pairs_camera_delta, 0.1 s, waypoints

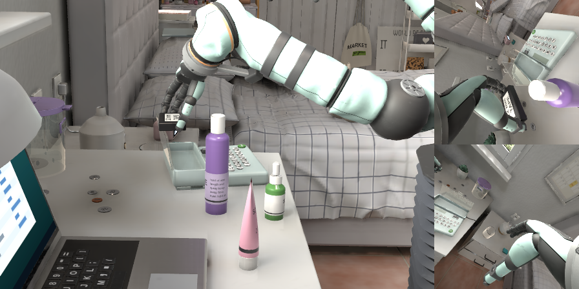R 167 -324 1391, -2 95 30, -98 -8 19, 81, tips 13 -10 103, 18 89 104, 3 90 105. L -71 -45 1073, -38 90 19, 27 31 -91, 67, tips 13 0 105, 17 -78 106, 3 -81 105. Camera 1166, 2 -95 -30

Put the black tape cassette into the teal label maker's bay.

R: position x=+0 y=+0 z=+0 rotation rx=-0.1 ry=+0.0 rz=+0.1 | L: position x=+8 y=-10 z=+53 rotation rx=+0.2 ry=-2.0 rz=-0.2 grip=-15 thumb thumb_x=+0 thumb_y=-17 thumb_z=+1 index index_x=+0 index_y=+10 index_z=+1 middle middle_x=+0 middle_y=+8 middle_z=+0
